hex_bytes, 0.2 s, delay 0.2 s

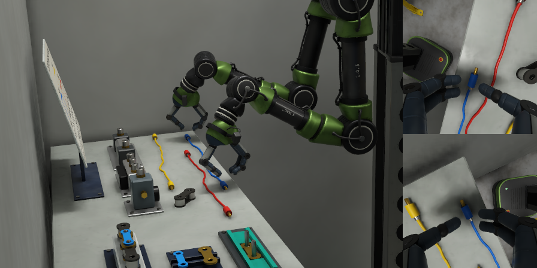R -76 612 2181, 1 99 11, 99 0 -11, 28, tips 0 -23 129, 12 22 131, -12 22 131. L 33 612 1703, 5 99 -9, -92 1 -40, 27, tips 0 23 129, 12 -22 131, -12 -22 131. Base. Camera 648, -2 28 96, 100 6 0

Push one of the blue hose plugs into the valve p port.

7EF7E789B8127F1824C6C8008008008008008008008008007D081E8967FA8017E4C78800800800800800800800800800800800800
